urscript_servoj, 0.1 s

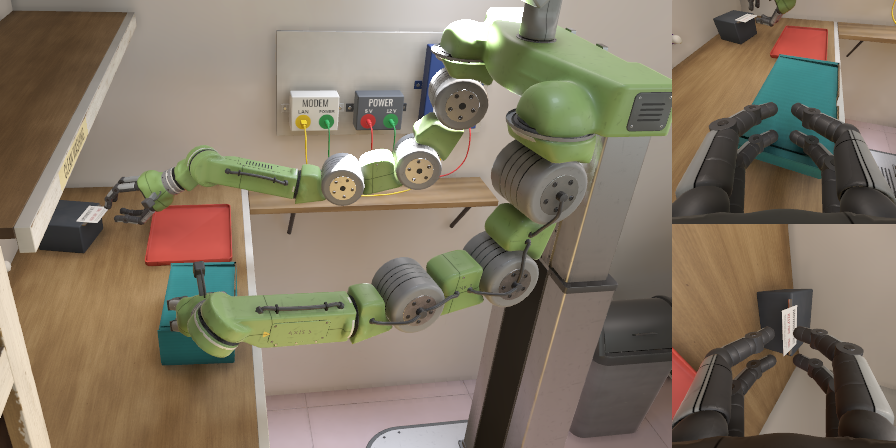R joints 9 25 35 40 6 -48 20, 829 -331 100, 84 -20 -50, 49 -12 86, 20, tips 19 -18 147, 18 18 146, -18 18 146, -18 -18 146. L joints 11 14 57 28 97 -114 44, 641 89 111, 19 -84 -51, -98 -21 -3, 14, tips 18 15 147, 18 -15 147, -18 -14 147, -18 15 147. Torso joints 685. Base. Camera 577 1055 851, -17 -85 -50, -99 16 5
servoj([0.1534, 0.4359, 0.6195, 0.6995, 0.1063, -0.8292, 0.3446]) # right
rq_move(214) # right
set_thumb([0.019, -0.018, 0.147]) # right
set_index([0.018, 0.018, 0.146]) # right
set_middle([-0.018, 0.018, 0.146]) # right
set_ring([-0.018, -0.018, 0.146]) # right
servoj([0.1955, 0.2513, 0.9979, 0.4801, 1.6863, -1.9852, 0.7723]) # left
rq_move(226) # left
set_thumb([0.018, 0.015, 0.147]) # left
set_index([0.018, -0.015, 0.147]) # left
set_middle([-0.018, -0.014, 0.147]) # left
set_ring([-0.018, 0.015, 0.147]) # left
set_torso([0.685])
set_base([0.000, 0.000, 0.0000])

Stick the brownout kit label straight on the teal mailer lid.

servoj([0.1552, 0.4775, 0.5803, 0.6665, 0.0947, -0.7941, 0.3370]) # right
rq_move(213) # right
servoj([0.1927, 0.2533, 0.9916, 0.4785, 1.6794, -1.9788, 0.7704]) # left
set_thumb([0.018, 0.016, 0.147]) # left
set_middle([-0.018, -0.017, 0.148]) # left
set_base([0.000, 0.000, -0.0001])
